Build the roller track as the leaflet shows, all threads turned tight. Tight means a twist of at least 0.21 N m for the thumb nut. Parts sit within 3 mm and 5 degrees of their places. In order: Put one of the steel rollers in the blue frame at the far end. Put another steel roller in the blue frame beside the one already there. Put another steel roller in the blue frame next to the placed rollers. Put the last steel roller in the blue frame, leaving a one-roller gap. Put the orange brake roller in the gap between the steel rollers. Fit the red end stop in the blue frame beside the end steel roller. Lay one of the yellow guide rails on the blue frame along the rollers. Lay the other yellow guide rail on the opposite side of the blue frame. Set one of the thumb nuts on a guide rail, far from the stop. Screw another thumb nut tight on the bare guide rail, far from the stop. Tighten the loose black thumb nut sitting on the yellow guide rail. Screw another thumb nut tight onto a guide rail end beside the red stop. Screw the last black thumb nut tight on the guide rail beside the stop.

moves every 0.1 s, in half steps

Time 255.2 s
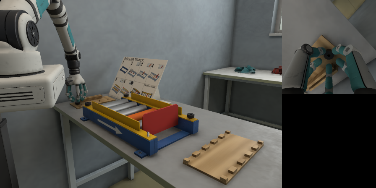C514 R405582543500600499455501589037t500473646i525491647m516522647r484521647l474492647e409449469

R501520498
R501516498
R499508497
hold
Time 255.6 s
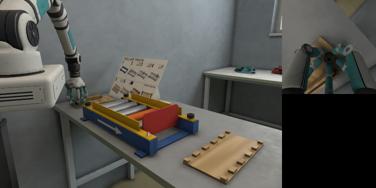C514 R405586543500600499455501589037t500473646i525491647m516522647r484521647l474492647e409452470

hold
R501498498
Rt500501500i498502500m499498500r501499500l502501500
Rt500505500i495503500m497496500r503496500l505502500
Ri494502500m497496500l506502500
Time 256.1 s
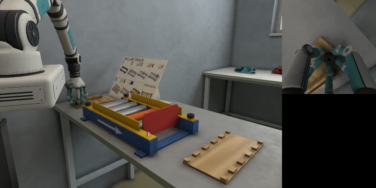C514 R405586543500600499455501589033t500476647i523493647m514520647r486520647l477493647e409452470

Rt500505500i494502500m497496500r503496500l506502500
Rt500505500i494502499m497495500r503496500l506502499
Rt500505500i496501499m497496500r502498500l506502499
Rt500501500m499499499r501498499l502501499
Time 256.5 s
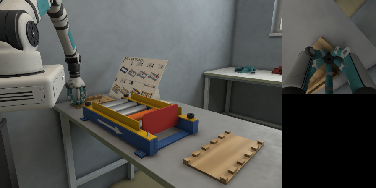C514 R405586543500600499455501589026t500479647i520494648m512517648r487518648l481494648e409452470

Rt500505497i491503495m495494495r505493495l508502495
Rt500509495i485505492m492488492r509487492l514504492
Rt500512493i481506489m490485490r511485490l518505490
Ri482506490m490486491
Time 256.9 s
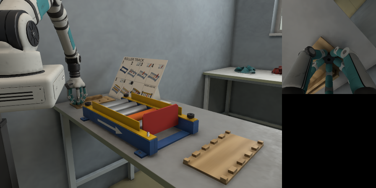C514 R405586543500600499455501589024t500480646i518494647m511516646r488517646l481494646e409452470

R501494498
R501482498
R500466496m491487492
R508454488500498500500
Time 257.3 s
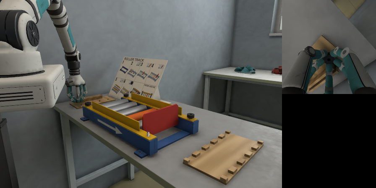C514 R405581543500600499455501589024t500480646i518494647m511516646r488517646l481494646e410449469

R516450475500496500500
R533450455500490500500
R548454436500486500500
R558460423500484500500i484507491r509485491
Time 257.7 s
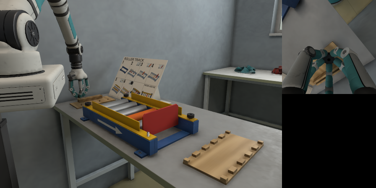C514 R413571532500600500448500585024t500480646i518494647m511516646r488517646l481494646e413438461

R562464418500482500500
R563468417500480500500
R564470415498480499500
R564472415498482499500
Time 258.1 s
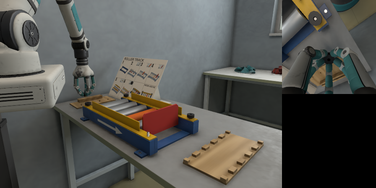C514 R427565515500600500436500577024t500480646i518494647m511516646r488517646l481494646e419426450

R564474415498482499500
R565476416500482500500
R565476416500482500500
R564476415498480499500
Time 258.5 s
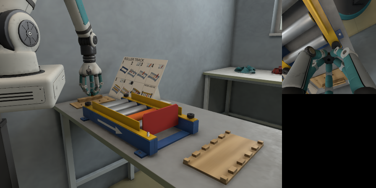C514 R440560497500600501426499567024t500480646i518494647m511516646r488517646l481494646e425417437

R562478414498480499500
R564480415498482499500
R565480416498482499500
R566480414498480499500
